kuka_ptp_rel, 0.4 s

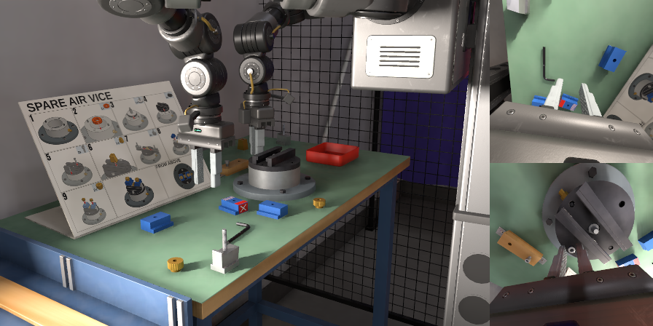R joints 89 4 -111 102 -69 -5 135, 439 -37 90, 0 1 -100, -79 61 0, 19. L joints 95 40 -119 128 -67 -12 -101, 396 270 107, 1 0 -100, 99 -10 1, 32. Torso joints 839. Base. Camera -156 1120 427, 46 -84 -27, -88 -47 -2

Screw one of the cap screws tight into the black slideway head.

R: PTP_REL {A1 3.49, A2 -1.48, A3 -5.10, A4 0.47, A5 5.60, A6 2.50, A7 -43.97}
L: PTP_REL {A1 0.13, A2 0.01, A3 0.04, A4 0.04, A5 -0.06, A6 0.15, A7 0.04}
SET_torso({t1 -1.0})
